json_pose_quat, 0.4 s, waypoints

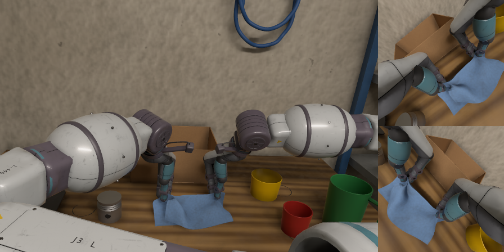R 686 232 934, -9 -1 -100, 91 40 -9, 0, tips 22 44 155, 30 63 155, 5 61 155. L 668 387 936, -10 -2 -99, -98 17 10, 0, tips 22 -46 154, 31 -64 155, 6 -62 155. Camera -117 417 1447, 93 -11 -35, -9 -99 7
{"right": {"position": [0.686, 0.232, 0.934], "rotation": [0.035, -0.549, -0.834, 0.030], "gripper": 0.000, "thumb": [0.022, 0.044, 0.155], "index": [0.030, 0.063, 0.155], "middle": [0.005, 0.061, 0.155]}, "left": {"position": [0.668, 0.387, 0.936], "rotation": [0.046, 0.643, -0.764, -0.025], "gripper": 0.000, "thumb": [0.022, -0.046, 0.154], "index": [0.031, -0.064, 0.155], "middle": [0.006, -0.062, 0.155]}}

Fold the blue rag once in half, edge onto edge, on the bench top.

{"right": {"position": [0.689, 0.232, 0.927], "rotation": [0.053, -0.549, -0.833, 0.044], "thumb": [0.023, 0.064, 0.149], "index": [0.030, 0.053, 0.151], "middle": [0.006, 0.055, 0.152]}, "left": {"position": [0.670, 0.388, 0.929], "rotation": [0.077, 0.638, -0.765, -0.047], "thumb": [0.023, -0.064, 0.148], "index": [0.030, -0.051, 0.150], "middle": [0.006, -0.057, 0.152]}}
